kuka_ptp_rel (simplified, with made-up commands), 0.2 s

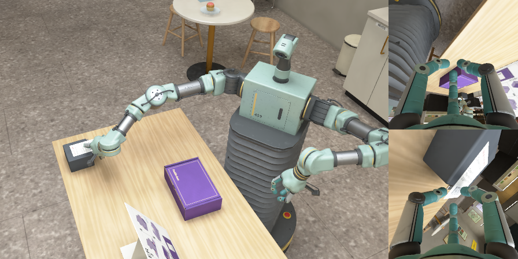R joints 94 42 -133 45 -137 104 -93, 520 -659 886, -29 -71 -64, -24 -60 76, 34, tips 0 -23 147, 22 12 147, -23 14 146. L joints 122 52 -118 120 -86 74 69, 421 185 987, 1 -31 -95, 85 50 -16, 18, tips 0 17 147, 15 -8 146, -14 -8 147. Torso joints 317. Base. Camera 1403 309 2127, -66 -34 -67, -49 87 4

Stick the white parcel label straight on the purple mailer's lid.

R: PTP_REL {A1 0.15, A2 0.22, A3 -0.04, A4 0.43, A5 -0.08, A6 -0.21, A7 -0.02}
R: GRIP(23.7)
R: SET_thumb({thumb_x 0.0, thumb_y 3.6, thumb_z 0.0})
R: SET_index({index_x -2.2, index_y -1.6, index_z 0.0})
R: SET_middle({middle_x 2.2, middle_y -2.2, middle_z 0.0})
L: GRIP(17.8)
